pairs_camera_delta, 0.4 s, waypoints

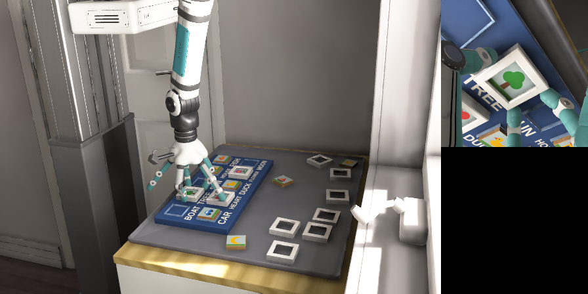R -81 116 1245, 6 92 38, 37 -37 85, 65, tips 0 -42 147, 107 -34 134, 23 32 147, -24 33 147, -107 -35 134. Camera 612, -6 -93 -37

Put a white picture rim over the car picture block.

position x=+0 y=+0 z=+0 rotation rx=-0.1 ry=+0.1 rz=+0.0 grip=+7 thumb thumb_x=+0 thumb_y=-3 thumb_z=+0 index index_x=+4 index_y=-2 index_z=-3 middle middle_x=+3 middle_y=+3 middle_z=+0 ring ring_x=-2 ring_y=+3 ring_z=+0 little little_x=-4 little_y=-1 little_z=-4
